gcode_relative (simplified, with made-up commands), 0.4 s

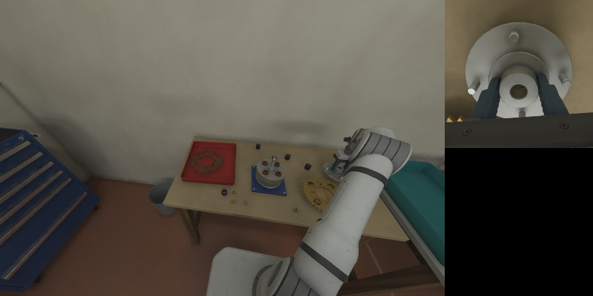R 647 -380 61, 0 0 -100, 3 -100 0, 44. Base. Head 10 42. Camera 7 164 703, 73 13 -67, 18 -98 0

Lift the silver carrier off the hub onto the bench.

G91 G1 X0.0 Y0.0 Z-2.5 A0.0 B0.0 C0.0 S33.7
